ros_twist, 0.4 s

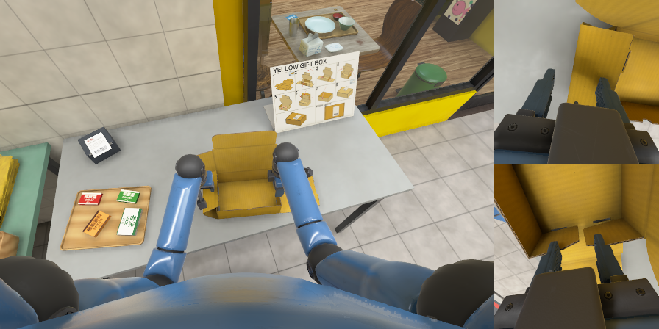R 484 -114 865, -2 -1 -100, 100 7 -2, 48. L 458 167 904, 18 3 -98, 11 -99 -1, 60. Base. Camera 93 2 1683, 52 0 -86, 1 -100 0

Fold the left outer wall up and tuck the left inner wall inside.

right_twist: {linear: {x: 0.000, y: 0.000, z: 0.000}, angular: {x: 0.00, y: 0.00, z: 0.00}}
right_gripper: {position: 0.050}
left_twist: {linear: {x: 0.034, y: -0.109, z: -0.073}, angular: {x: 0.05, y: -0.29, z: 0.00}}
left_gripper: {position: 0.094}
cmd_vel: {linear: {x: 0.000, y: 0.000}, angular: {z: 0.000}}
